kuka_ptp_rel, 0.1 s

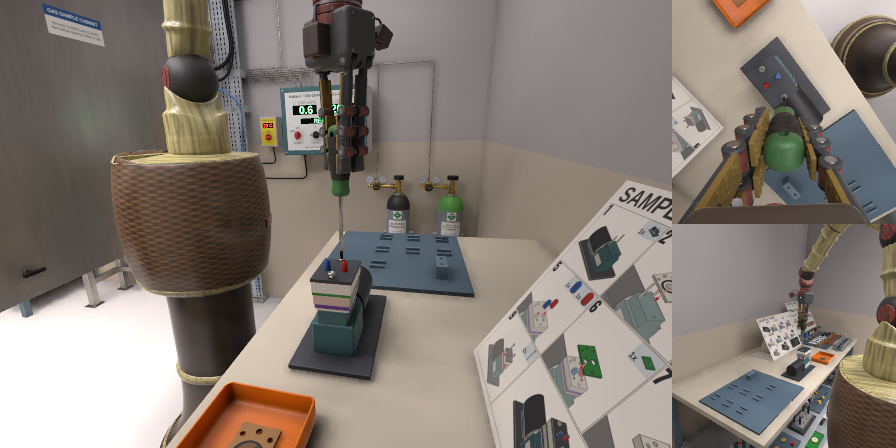R joints 47 12 30 89 -1 49 91, 416 -420 294, -1 0 -100, -67 74 1, 30. Torso joints 412. Camera 426 -908 336, -4 96 -28, 100 3 -3

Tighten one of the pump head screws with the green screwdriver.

PTP_REL {A1 0.16, A2 -0.12, A3 -0.09, A4 0.01, A5 0.36, A6 0.18, A7 5.83}
GRIP(0.0)
